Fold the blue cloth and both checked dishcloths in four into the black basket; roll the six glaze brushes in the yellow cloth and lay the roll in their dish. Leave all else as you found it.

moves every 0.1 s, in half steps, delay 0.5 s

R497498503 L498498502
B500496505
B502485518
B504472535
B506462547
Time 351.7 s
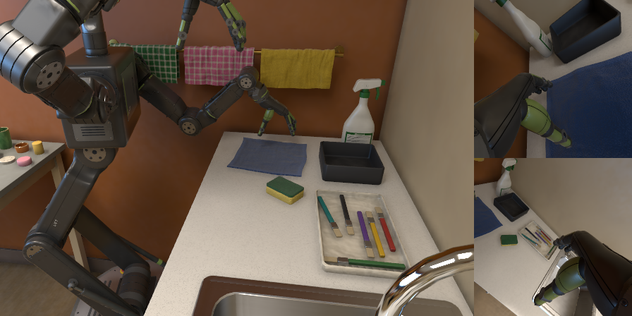C527 R482533433500600500600500508096t515488623i521606624m504606625r487607622l472604602e413531392 L531628542499600500400499492096t515512623i521394624m504394625r487393622l472396602e453626565

B506457551
B506459548
B505468540
B503481524
hold
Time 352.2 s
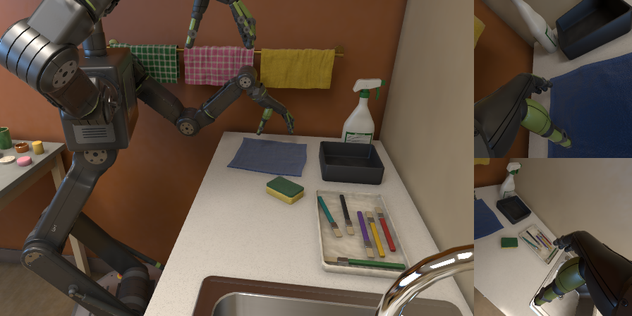C527 R489532434500600500599500515096t515488623i521606624m504606625r487607622l472604602e421531388 L530628545499600500401499484096t515512623i521394624m504394625r487393622l472396602e452626563

hold
hold
hold
hold
hold
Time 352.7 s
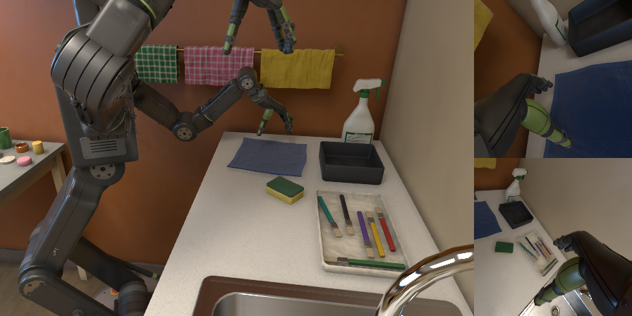C527 R506533429499600501596501529096t515488623i521606624m504606625r487607622l472604602e445530376 L530629546499600500404499471096t515512623i521394624m504394625r487393622l472396602e448626554

R498498499
hold
hold
hold
hold
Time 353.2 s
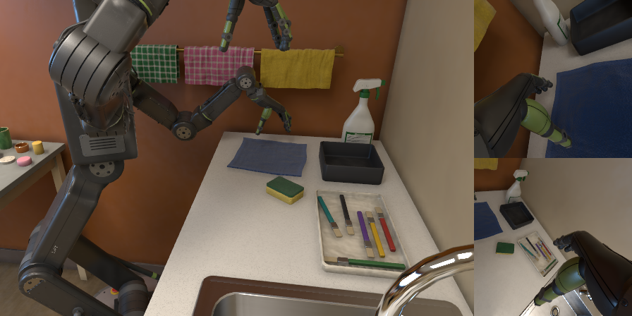C527 R504533430499600500596500529096t515488623i521606624m504606625r487607622l472604602e445531376 L529628547499600500404499471096t515512623i521394624m504394625r487393622l472396602e448626554

R499500497502502501500
R500502500508504502500
R500504504513504501500
R502504505518506504500e495512491
R502506505523510506500
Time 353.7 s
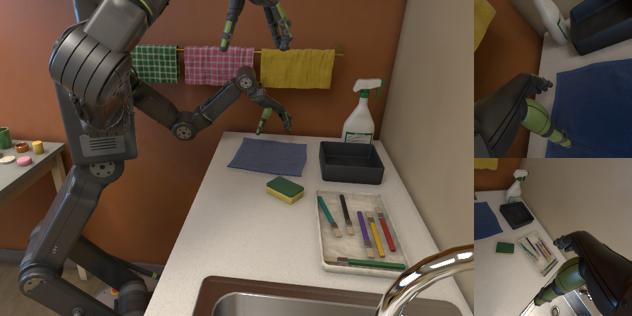C527 R504533430499600500596500529096t515488623i521606624m504606625r487607622l472604602e445531376 L529628547499600500404499471096t515512623i521394624m504394625r487393622l472396602e448626554

R504508506530514507500e491520485
R506510507535516510500e490524482
R507510510541516512500e493530481
R509510513548518515500e494536480
R511508514553520518500e496540480
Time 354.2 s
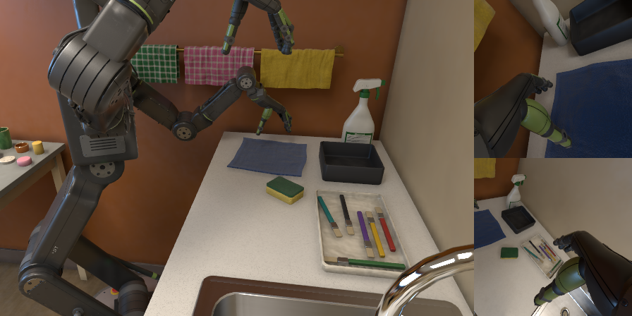C527 R505534431497599512597500524096t515488623i521606624m504606625r487607622l472604602e445533375 L529628547499600500404499471096t515512623i521394624m504394625r487393622l472396602e448626554

R512506517558520522500e498544481
R515504520562522528500e499548482
R519500520568522533500e503552484
R521496521573520538500e505556485
R523494522574518545500e512560488
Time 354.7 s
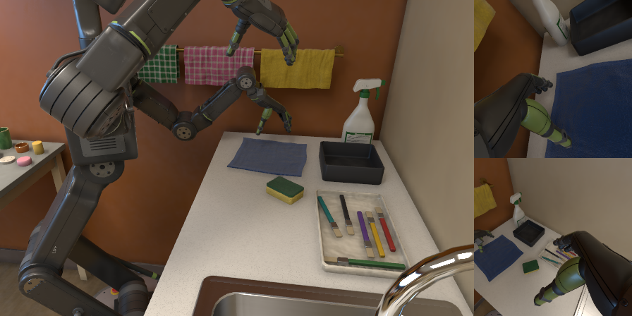C527 R508537435491586550599506509096t515488623i521606624m504606625r487607622l472604602e443540370 L529628547499600500404499471096t515512623i521394624m504394625r487393622l472396602e448626554

R527492523578516551500e515562491
R533492524581514559500e520564496
R537492526582510566500e528568502 L497498501
R540496527582506571500e532568506
R545500532581500577500e538564513 Le499498497
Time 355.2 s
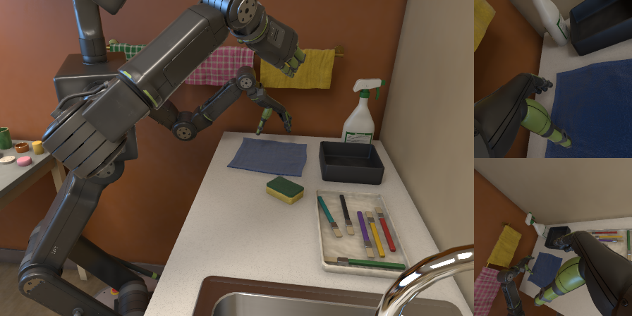C527 R513536441486541590595530501096t515488623i521606624m504606625r487607622l472604602e443554365 L529628547499600500404499471096t515512623i521394624m504394625r487393622l472396602e448626554

R548506540579494582500e544560518
R549512551578488589500e553556529
R549526562573482595500e555550534
R545534574568478597500e552540535
R539544588561474598500e558530542
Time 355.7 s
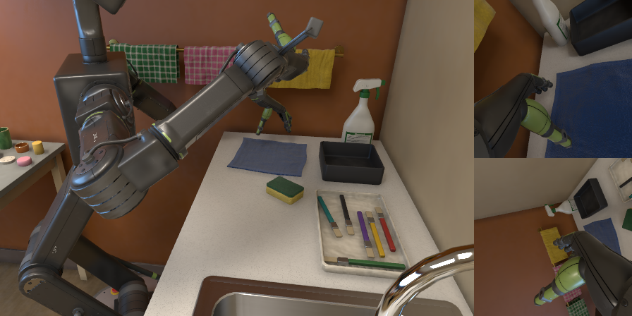C527 R525532448500454589560571537096t515488623i521606624m504606625r487607622l472604602e449571365 L529628547499600500404499471096t515512623i521394624m504394625r487393622l472396602e448626554

R528550603555472600500
R517560616547470603500
R506570626542470605500
R497576626538476610500
R495580617532484612500
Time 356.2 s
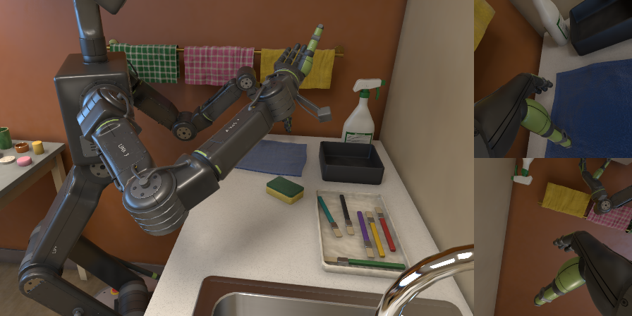C527 R541537464549426546491548587096t515488623i521606624m504606625r487607622l472604602e463585373 L529629547499600500404499471096t515512623i521394624m504394625r487393622l472396602e448626554

R498582596529496610500e548482555
R502582567524508606500e539474549
R507578543520520600500e532474541
R510576522517528592500e525478536
R508570506515534582500e522476534
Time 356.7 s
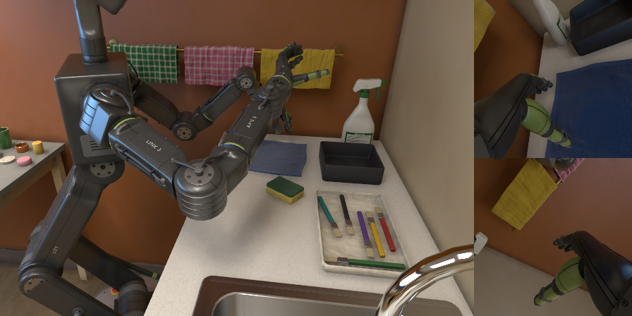C527 R546558497589484543455475586096t515488623i521606624m504606625r487607622l472604602e480589388 L529628547499600500404499471096t515512623i521394624m504394625r487393622l472396602e448626554

R504566495512538576500e519478531
R497560488510542569500e516478527
R492556483507544562500e514480526
R488550479504544554500e513482526
R484544477503542547500e511482520
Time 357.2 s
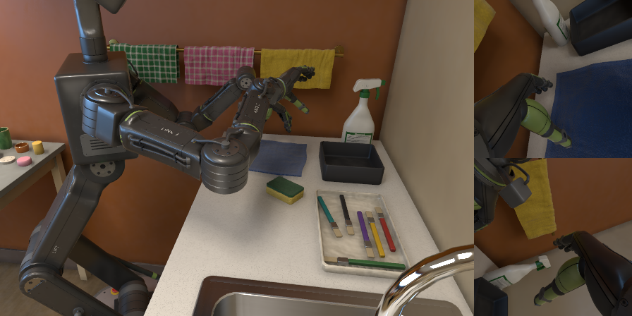C527 R548583510574558534513438577096t515488623i521606624m504606625r487607622l472604602e490584401 L529628547499600500404499471096t515512623i521394624m504394625r487393622l472396602e448626553

R481538474501540542500e510484522
R479532475498540539500e510482522
R478524477497536531500e509480519
R478522477495534526500e508486521
R480516477494530522500e508490517
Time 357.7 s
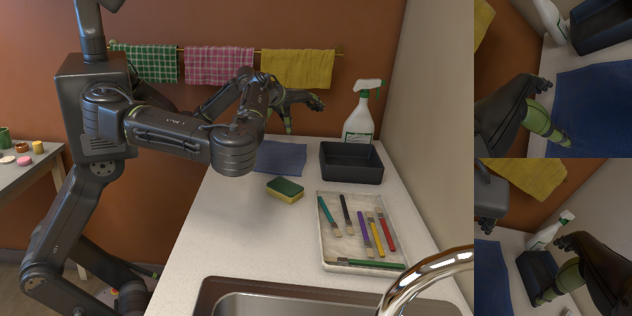C527 R545601505538591517573459554096t515488623i521606624m504606625r487607622l472604602e494578408 L529628547499600500404499471096t515512623i521394624m504394625r487393622l472396602e448626553

R482510481494526517500e507488514
R483510484493522515500e505490513 Le497498501
R484506486495518511500e504492511 Le500500500
R487504490497514507500e502496505
R490500493498510505500
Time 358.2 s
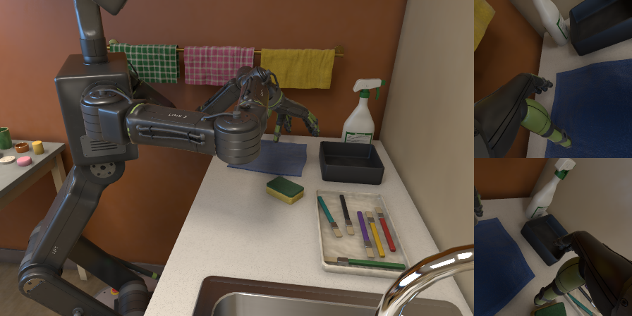C527 R539610497511599506596487524096t515488623i521606624m504606625r487607622l472604602e496574412 L529628547499600500404499471096t515512623i521394624m504394625r487393622l472396602e448626553

hold
R496498498
hold
R497498501
hold
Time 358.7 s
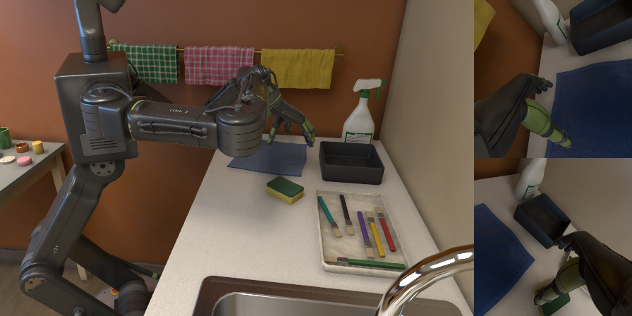C527 R535612493501600501600499506096t515488623i521606624m504606625r487607622l472604602e497571414 L529628547499600500404499471096t515512623i521394624m504394625r487393622l472396602e448626553

hold
hold
R495496502
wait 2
Rt500501500i500499500m500499500r500499500l500499500 L499498502t500499500i500501500m500501500r500501500l500501500
R498504504t500512501i500488501m500488500r500488500l500491505 L506500501t500489501i500512501m500512500r500512500l500509505e507496508
R501512507500502500500t500512501i500486501l500492504 L513502501500502500500t500488501i500514501r500512500l500508504e509492513
R501516507t500514501i500487500m500488500r500489500 L514504502t500486501i500513500m500512500r500512500e509490515
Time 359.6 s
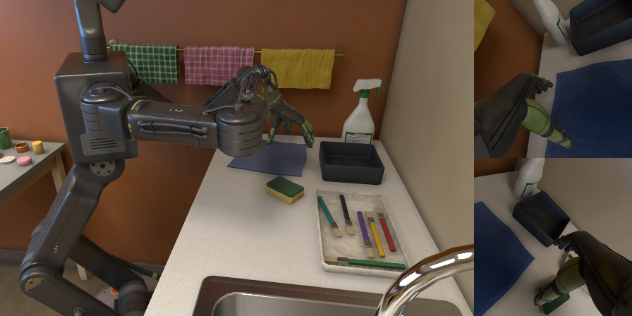C527 R535612492500600500600500505096t515488623i521606624m504606625r487607622l472604602e497571415 L529628547499600500404499471096t515512623i521394624m504394625r487393622l472396602e448626553

R503516508500502500500t500513500i500488500m500488500r500488500l501489503 L517504501t500487500i500512500m500512500r500512500l501511503e509488515
R502518505t500513500i500488500m500488500r500488500l500487502 L517504501501502498500t500488500i500512500m500512500r500512500l500513502e508488512
R502516505498502499500t500512500i500488500m500488500r500488500l500488501 L514502502t500488500i500512500m500512500r500512500l500512501e508486512
R501514507t500511500i500488500m500488500r500488500l500493499 L515504500t500489500i500512500m500512500r500512500l499507499e508486512
R501516507500502500500t500510500i500495500m500488500r500488500l500492499 L517504501500502500500t500490500i500505500m500512500r500512500l499508499e510486511
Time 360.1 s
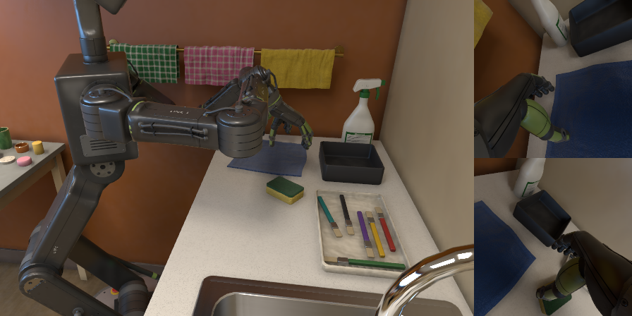C527 R535614493500600500600500504079t515499624i521593625m504595625r488596622l472596607e497572415 L531629547499600500404499472080t515501624i521407625m504405625r487404622l472404607e449625555

R502516505t500507500i500495500m500495500r500495500l500497500 L517502501t500492500i500505500m500505500r500505500l500503500e510486511
R502516505500502500500t500502500i500497500m500496500r500496500l500496500 L514504502t500498500i500503500m500504500r500504500l500505500e508486510
R501516507500504500500t500501500i500498500l500498500 L515504500t500501500i500501500m500501500e507484508
R501516507t501513497i500493499m500494499 L515504500500502500500t500493498i500505499m500504499e507484508
R502516505t500506499i500497500m500498500 L515502500t500499500i500501500m500501500
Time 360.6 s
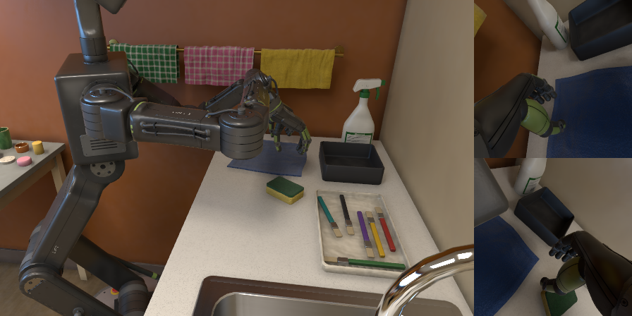C527 R537619495500600500600500503042t515518625i521574625m504576625r488577622l473578609e498574418 L537631547499600501404500473043t515483625i521426625m504424625r488424622l473422609e451622558

R502516505500502500500t500498500i500501500m500501500l500499500 L515504500501502498500t500491498i500505499m500502499
R501516507m500502500 L515504500t500502501i500499501m500499501
R503514508500502500500i500502500m500501500 L517502501m500499500
R503514508 L517502501500502500500
R502516505500502500500 L514504502i500499500
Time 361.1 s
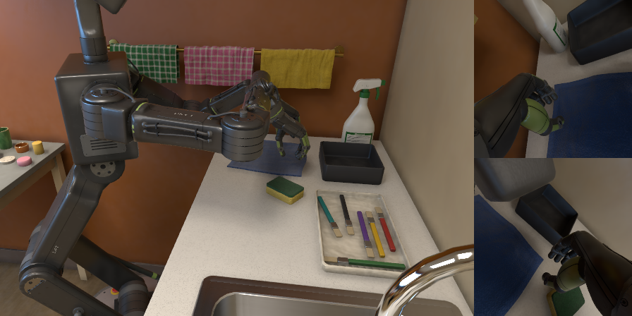C527 R538625496500600500600500501024t516529623i521568625m504568625r488571622l473573609e498577420 L542633547499600501403499474030t515475624i521431625m504430625r488429622l472428609e453618561

R502518505 L515504500
R502516505498502499500 L515502500501502498500e512482503
R502514505e503502512 L515502500e509480509
R501516507501502498500e502502510 L516504503e511480505
R501516507501502498500 L517504501500502500500e511478501
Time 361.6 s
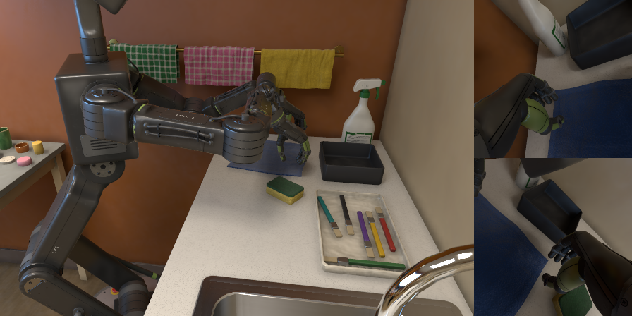C527 R539629498499600500600501499031t515524624i521570625m504570625r488571622l473572609e499579422 L547634547499600501403499476031t515476625i521430626m504430625r488429622l472428609e455615560

R502514505500502500500 L513504500e511480501
R501506503 L507500499
R497502501
L497496501
hold
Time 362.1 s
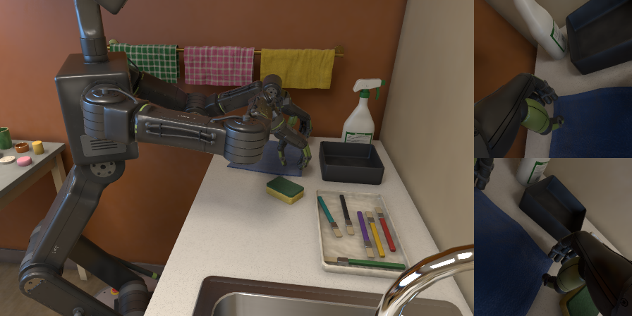C527 R540635500500600500600500497031t515524624i521570625m504570625r488571622l473572609e499581424 L552636548499600502403500477032t515476625i521430626m504430625r488429622l472428609e458611561

hold
hold
L497496501
L495496502
hold
hold
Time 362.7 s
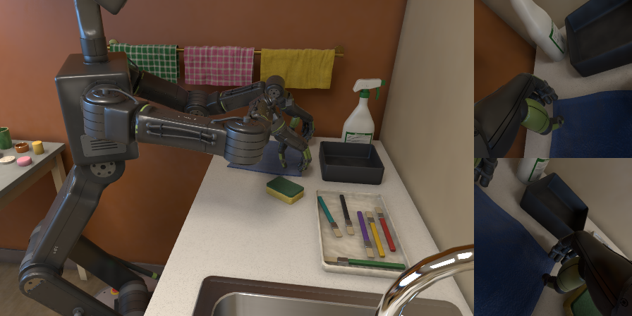C527 R541637500500600500600500497031t515524624i521570625m504570625r488571622l473572609e499582425 L554637548499600502403500477032t515476625i521430626m504430625r488429622l472428609e459608561

hold
R497500501 L497500501
R497508501 L497506501
R497512501 L497512501
R497512501 L497514501
R497512501 L497514501
R497514501 L497514501
R497512501 L497512501
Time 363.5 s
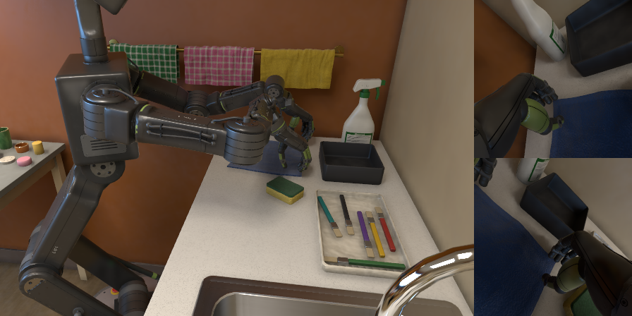C527 R541637500500600500600500496031t515524624i521570625m504570625r488571622l473572609e499582425 L554637548499600502403500477032t515476625i521430626m504430625r488429622l472428609e459608561

R497508501 L498508499
L498504499
L497504501
Rt500501501m500501501 L497506501
L497508501
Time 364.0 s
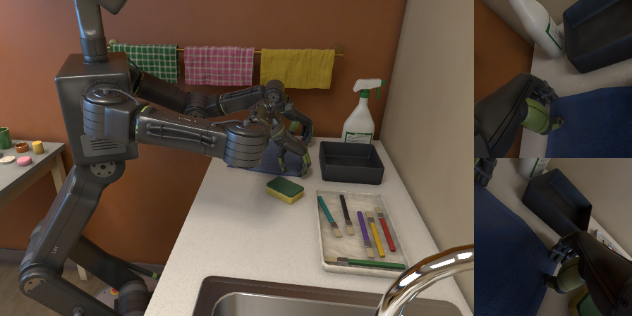C527 R541640500500600500600500497031t515524624i521570625m504570625r488571622l473572609e499584426 L554640548499600502403500477032t515476625i521430626m504430625r488429622l472428609e458610561

Ri500501501
R498506499
R498506499m500501501 Lm500500501
hold
Ri501501500 L497508501
